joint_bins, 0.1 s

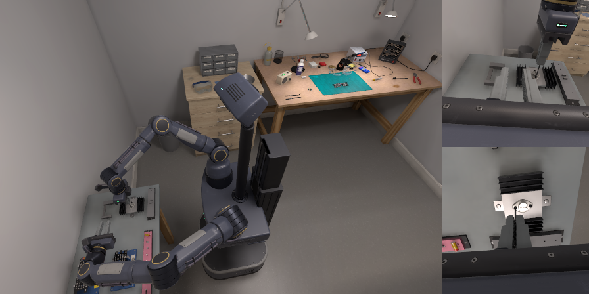R joints -10 52 21 70 -37 73 -139, 555 -36 92, 0 0 -100, -2 -100 0, 2. L joints 24 62 32 57 28 74 74, 625 94 143, 1 -97 -25, -100 -1 0, 20. Torso joints 445. Base. Camera 179 595 1150, -11 -65 -75, -98 18 0

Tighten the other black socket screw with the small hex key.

128 128 128 129 128 127 128 0 128 128 128 128 128 128 128 47 128 128 128 128
